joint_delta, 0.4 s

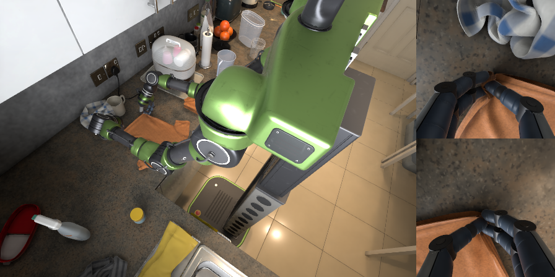R joints -12 28 61 37 -71 103, 654 -33 934, 9 -1 -100, -17 -99 -1, 0, tips 0 -6 144, 12 3 146, -12 1 147. L joints 3 25 66 40 -80 94, 655 185 935, 10 0 -100, 22 -97 2, 0, tips 0 7 144, 12 -4 146, -12 -3 146. Torso joints 774. Base. Camera 3 482 1903, 23 -49 -84, -84 -54 9

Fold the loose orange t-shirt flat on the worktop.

R501509486498512500500t500527483i500480488m500477487 L498511483500511499500t500473484i500521488m500522487 B500500500
